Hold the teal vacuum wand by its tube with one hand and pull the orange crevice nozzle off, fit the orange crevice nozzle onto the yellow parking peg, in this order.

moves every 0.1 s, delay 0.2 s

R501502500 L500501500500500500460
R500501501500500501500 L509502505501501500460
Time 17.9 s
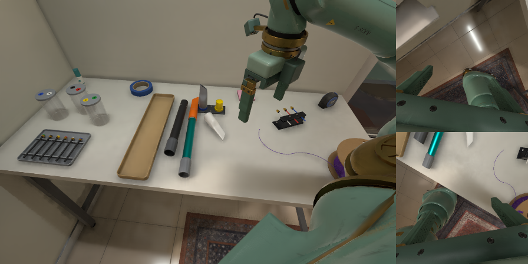C546 R534568334500600500578500562110e602539324 L361588263500600500579500562110e374549194

R498500504499500502500 L522504514503503500460
R496499507499500503500 L534506523505506500476
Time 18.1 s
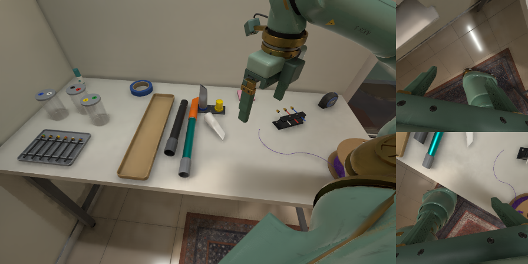C546 R534568334500600500578500562110e602539324 L361588263500600500579500562080e374549194

R495499509499500504500 L542506529507507500500
R494498510499500505500 L546507531507507500500
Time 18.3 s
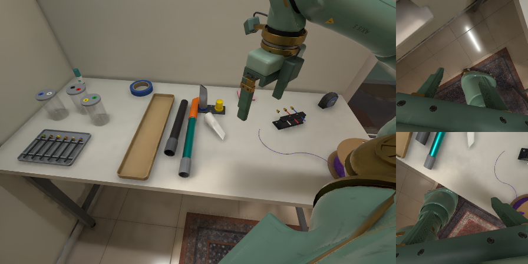C546 R533567335498600499578502562110e601539324 L367589267500600502580498559055e374550195

R493497511499500505500 L547507531507507500500
R493497512499500505500 L547507532508507500500e506513525
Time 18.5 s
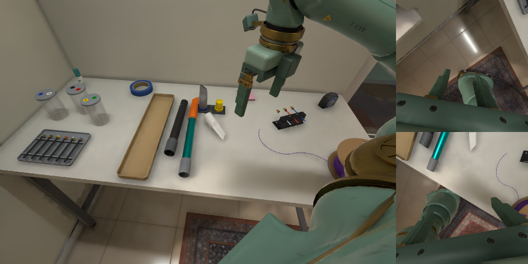C546 R532567337496600499578504562110e601540324 L373590272500600506583496556046e374552198

R492497514499500506500 L547507532508507500500e508515527
R491496514499500506500 L547507531507508500500
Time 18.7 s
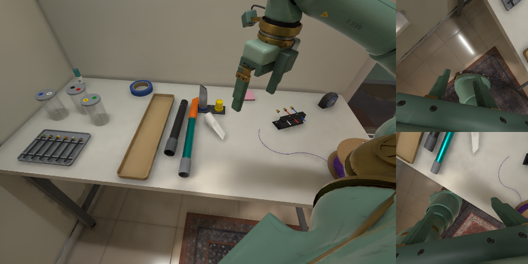C546 R530566340492600497578508562110e600540325 L386592280500599512586493550046e375554203

R491496514498499506500 L547507531507508500500
R491496514498499506500 L547507531508507500500
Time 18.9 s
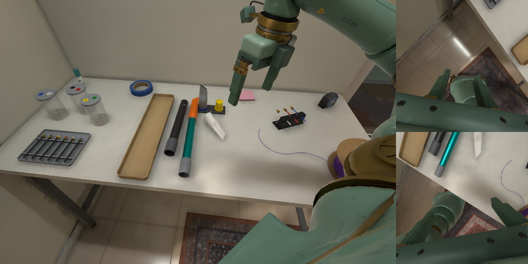C546 R528565343487599496578512562110e599541326 L396593287501598518589491545046e377557208

R491496514499500506500 L548507531508507500500
R491496513499500506500 L547507531507508500500e518514533
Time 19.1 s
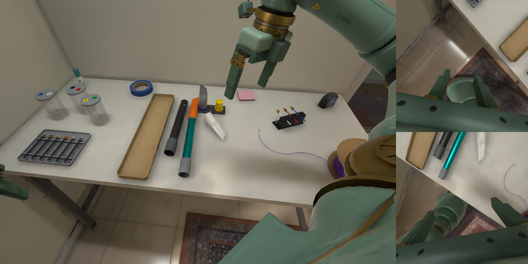C546 R526564346483598494576517562110e597543327 L406595294502597522591489539046e379560215

R491496513499500507500 L547507532507508500500e521515533
R491496514499500507500e494501504 L547507532508507500500e523514532
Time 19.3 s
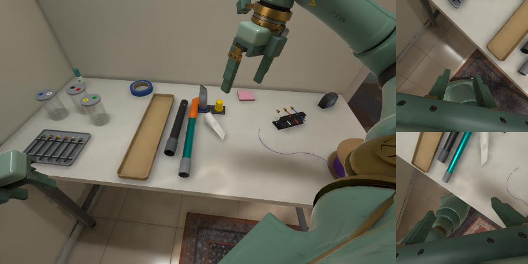C546 R524563349479598493576520562110e596544329 L416596300503596528593487534046e382562221

R491496514499500506500 L547507531508507500500e525512530
R491495513498500506500 L547507531508507500500e527512530
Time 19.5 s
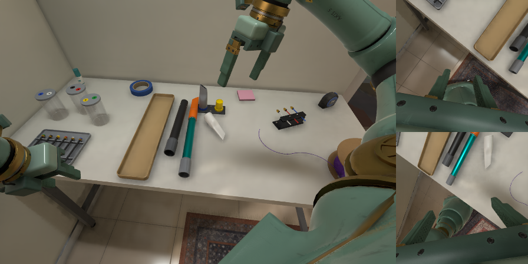C546 R522561352474596492574525562110e594545330 L426597307505595532595485528046e387566228

R491496514498500506500 L547506531508508500500e530511529
R491496514499500506500 L547507531508508500500
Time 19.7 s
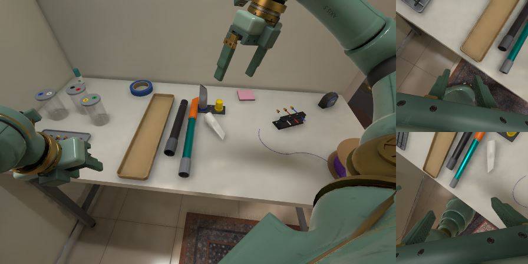C546 R520560354471595491574528562110e592546331 L434598312506593536596484524046e392569235

R491495514499500506500 L547506531508507500500
R492496513499500506500 L547507531507507500500
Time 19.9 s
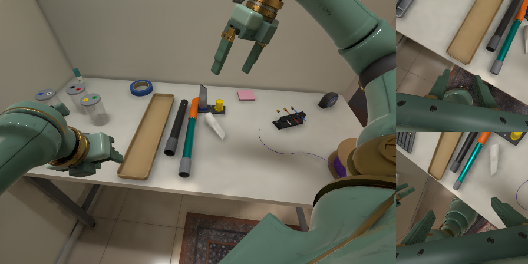C546 R518559358466593489572533561110e590547332 L446599320509591541597483516046e399572241

R492496512499500506500 L547506531508507500500
R493497511499500505500 L547507531508507500500
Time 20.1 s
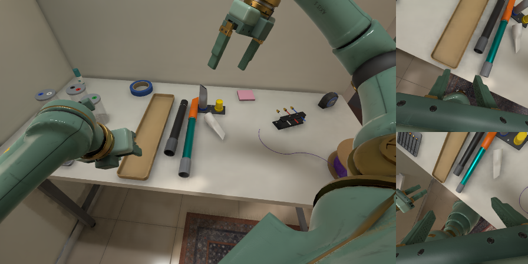C546 R516558361462592488570537561110e588548333 L457601327511588545598482510046e406574247

R493497510499500505500 L547507531508507500500
R494497509499500504500 L544506529507507500500
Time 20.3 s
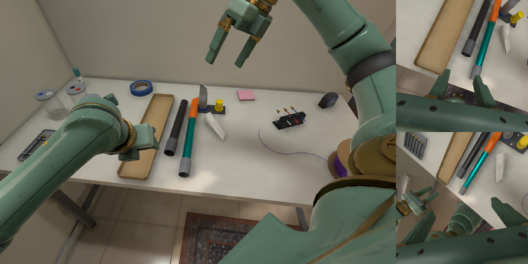C546 R514557364458590487569540561110e586549334 L467602334514586549598482504046e414575252

R495497507499501504500 L538505525507506501500
R496499504 L525504516505504501500
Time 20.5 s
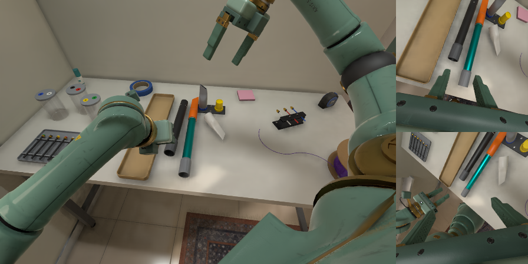C546 R513556366455588486567543560110e584549335 L477603340517584552598482498046e422575256

L510502507
L500501501
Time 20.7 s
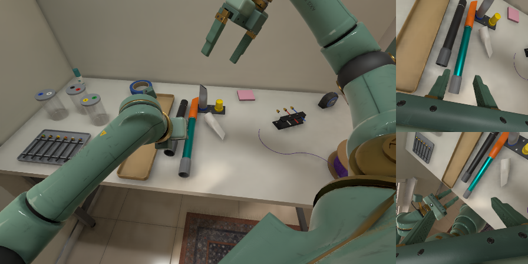C546 R512555367453587486566545559110e583550336 L484604345518581555598483493046e429575259

R500501499
hold
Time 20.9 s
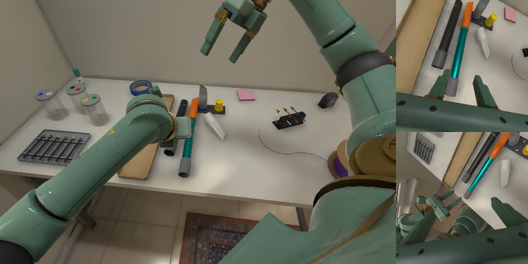C546 R511555368453587486566546559110e582550336 L486604346519581556598483492046e432574260

hold
hold
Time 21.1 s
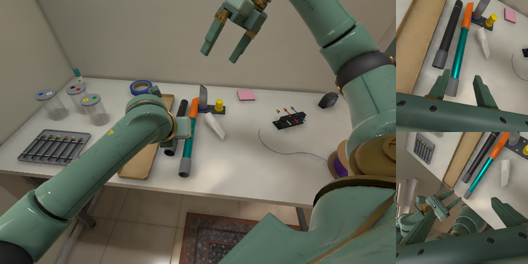C546 R511555368453587486566545559110e582550336 L486604346519581556598483492046e431574260

L499502500
R501502499
L500502499
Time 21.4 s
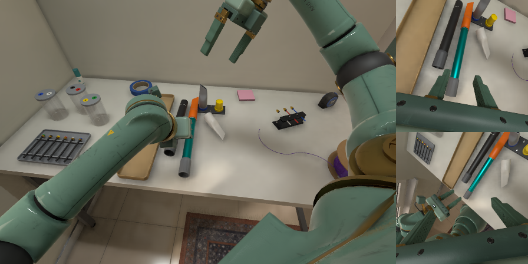C546 R512555368453587486566545559110e582550336 L485604346519581556598483492046e431574260

hold
hold
